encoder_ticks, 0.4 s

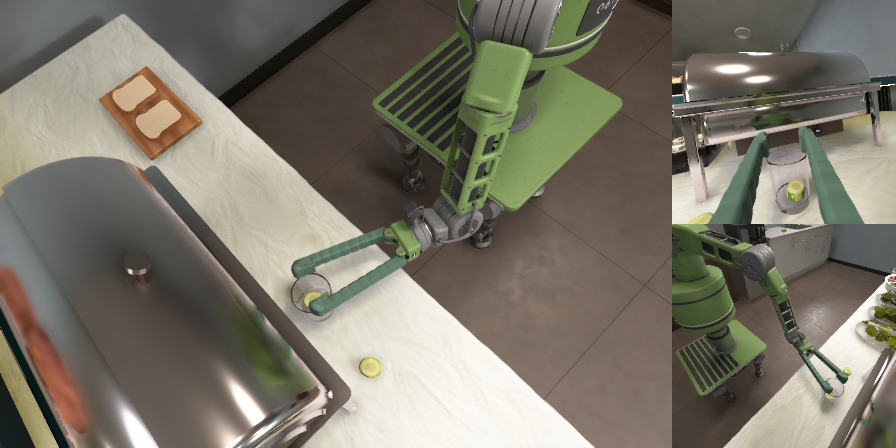R joints 68 94 68 -142 79 -11, 195 -836 120, -27 -96 5, -96 27 0, 60. Torso joints 96. Camera 507 -902 927, -41 21 -89, 66 74 -14
2824,3114,2823,437,2944,1924,60,96

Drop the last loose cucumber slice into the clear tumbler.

2813,3073,2871,431,2908,1927,60,96
